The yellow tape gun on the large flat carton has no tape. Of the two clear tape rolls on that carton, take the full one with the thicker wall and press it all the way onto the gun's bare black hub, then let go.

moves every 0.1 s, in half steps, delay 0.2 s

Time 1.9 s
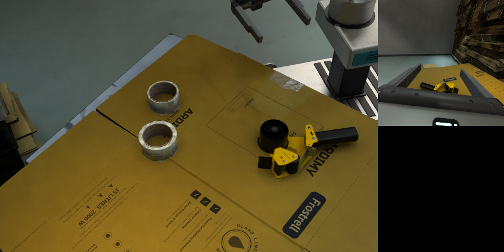C549 R552694496542514410409504458128e582620571

hold
R493504497502502500500
R481510493506506499500
R459524486514514498500
R436538478520520499500
R417550472528526498500
R404556470530530499500
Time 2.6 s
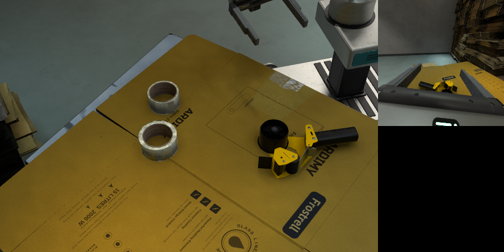C549 R547696495537519409407506463128e581620570

R400558469532532499500
R398560469532534499500
R400560469534534497500
R400560471534534497500
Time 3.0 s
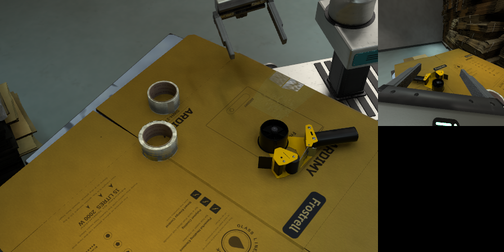C549 R531706490522535409403513481128e578622567

R400560471534534499500
R399558473532534499500
R399558473532534499500
R399558475532534499500
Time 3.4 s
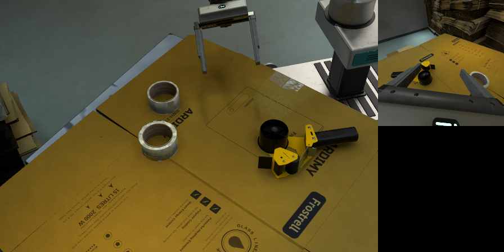C549 R513717484505553415401516504128e575624563

R403560474534532499500
R403560474534532499500
R403560474534534499500
R405562474532534499500
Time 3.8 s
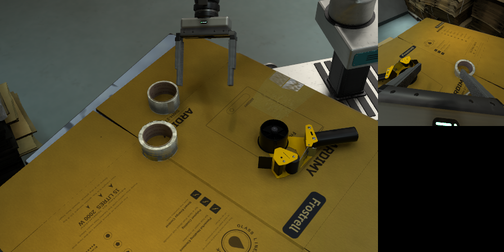C549 R495727480491568428405515526128e570629554

R407564476532534499500
R410566478532532499500
R415570477532530499500
R423574475528528500500
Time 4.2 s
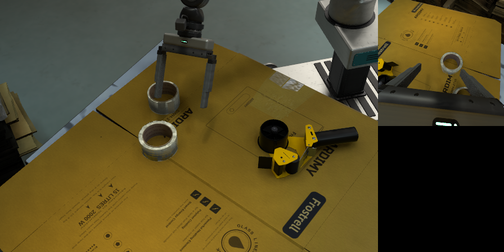C549 R479738476480581446412509547128e564639540

R440568479522522501500
R461554484514514502500
R480532491
hold
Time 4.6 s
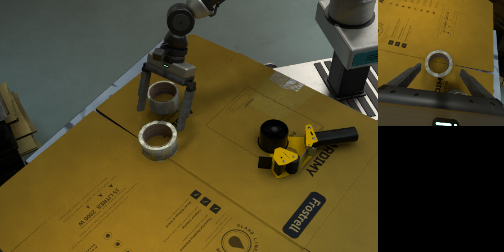C549 R466750472474589463421502561128e560653526

hold
hold
R502502498
R507502491
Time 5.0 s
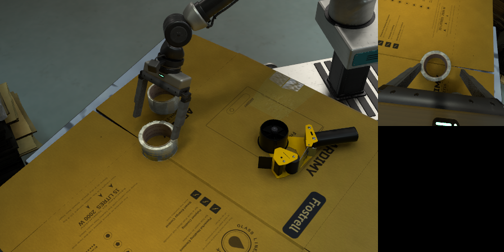C549 R464753471472590465422500562128e560655525

R512502484
R512508476
R508516474
R503526477
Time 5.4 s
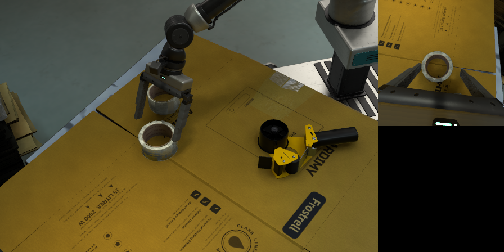C549 R466753469472590465422500562128e561655524

R498530484
R494530489
R495526491
R495518495
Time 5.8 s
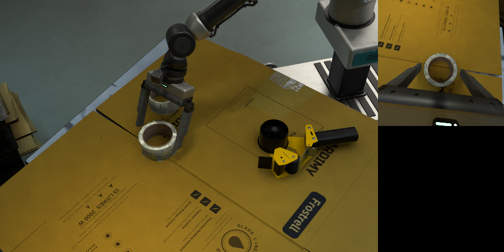C549 R466758465472590465422500562128e560659522

hold
hold
R500500500500500500460
R500500500500500500460
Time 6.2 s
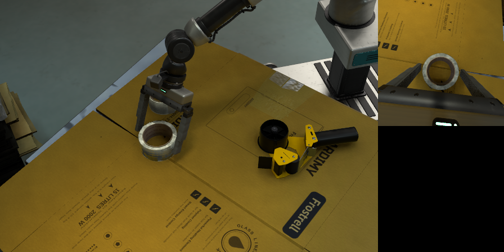C549 R465761465472590465422500562128e559661521

R500500500500500500460
R500500500500500500490
R500500500500500500490
R500500500500500500490
hold
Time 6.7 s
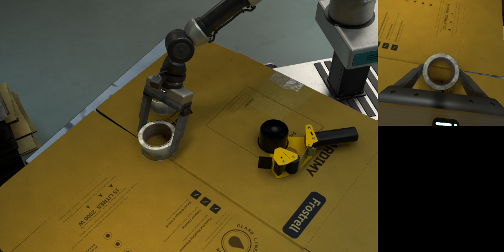C549 R465761465472590465422500562109e559661521

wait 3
R504490499
R508474501
R518446499
R530422499
R548406499500498500500
R567404502500496500500
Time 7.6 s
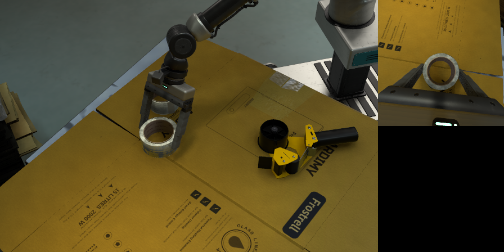C549 R468753465472590465422500562109e562656522

R589418502
R608436502502496500500
R620460502502496498500
R626478501502496498500
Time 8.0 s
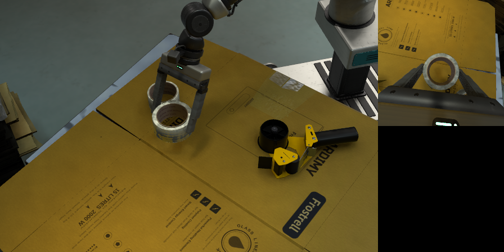C549 R482738465473589464420500561109e575641525

R628492503500494498500
R630496502
R630498502500494500500
R630498502
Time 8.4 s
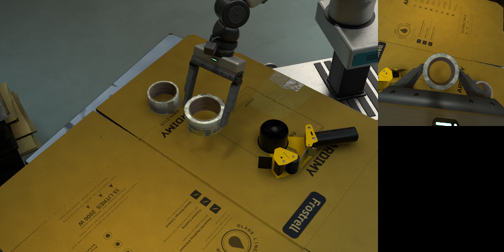C549 R504735465474589463419500558109e589630531

R630498500502496500500
R628498501502496498500
R624504501
R616510502500496498500
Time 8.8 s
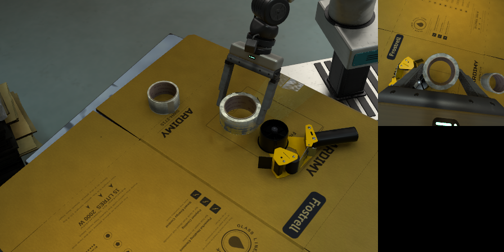C549 R528735465475589463417500556109e602622537

R591524502
R563534500
R532536499
R514532500
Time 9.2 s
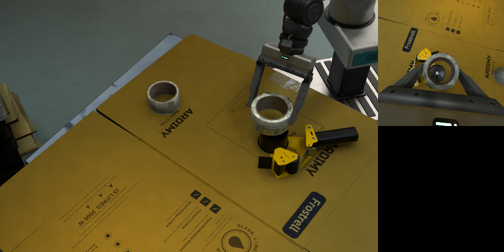C549 R545739465476590463416500555109e609620541

hold
hold
R500502500
R500500500
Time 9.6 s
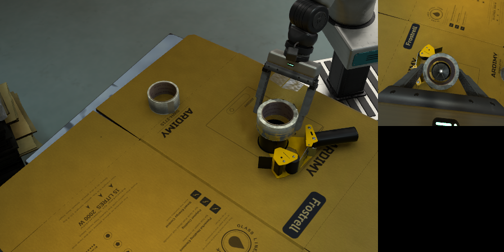C549 R547743465476590463416500555109e609620539

hold
R500500500
R498504500
R494512501
R494522501
